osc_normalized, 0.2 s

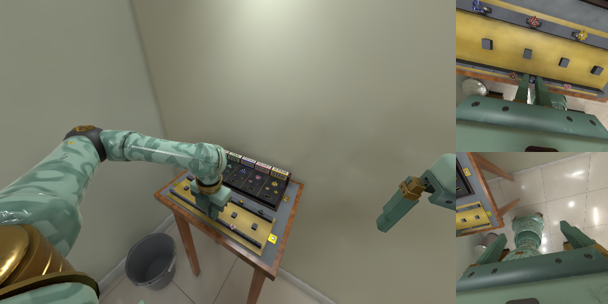R 418 -145 214, 0 0 -100, 0 -100 0, 110. L 392 245 12, 0 0 -100, 0 -100 0, 14. Base. Head 32 34. Camera 172 48 435, 70 45 -55, 54 -84 0

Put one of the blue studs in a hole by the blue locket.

[0.000, 0.000, 0.000, 0.000, 0.000, 0.000, -1.00, 0.005, -0.001, 0.000, 0.000, 0.000, 0.000, 0.92, 0.000, 0.000, 0.000, 0.000, 0.000]
